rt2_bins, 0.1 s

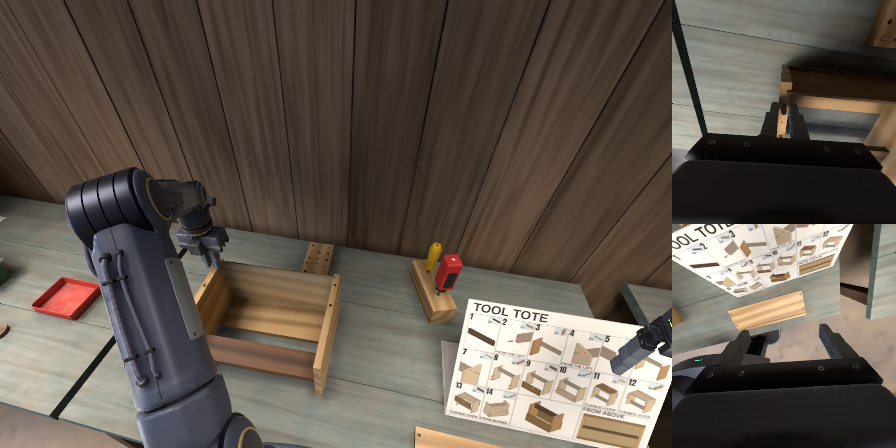R 390 -320 396, -1 0 -100, -1 -100 0, 100. L 442 557 197, 0 0 -100, 23 -97 0, 14. Base. Head 23 42. Camera 49 32 850, 68 29 -67, 38 -92 0

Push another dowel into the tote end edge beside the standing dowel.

0 128 128 128 128 128 128 24 128 128 128 128 128 128 217 128 128 128 128 128
